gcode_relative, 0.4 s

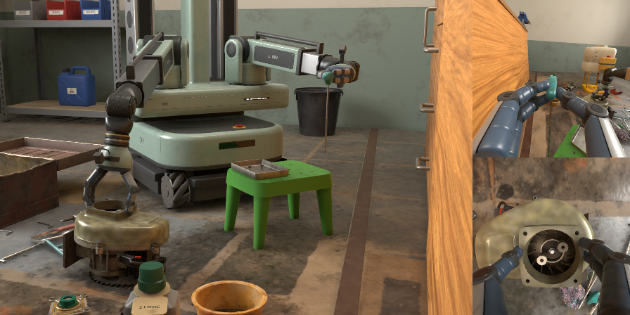R 647 -544 173, 13 -19 -97, -71 -71 5, 85, tips 0 -52 146, 12 47 146, -12 52 146. L 659 103 468, 64 -77 0, -77 -64 0, 5, tips 0 13 145, 12 -10 145, -12 -8 146. Camera 1989 -899 585, -87 45 -21, 46 89 0

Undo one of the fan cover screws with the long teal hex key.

T1 G91 G1 X1.2 Y7.9 Z-0.3 A0.1 B0.1 C10.0 S70.1
T2 G91 G1 X-0.1 Y0.1 Z0.0 A0.0 B0.0 C0.0 S0.0
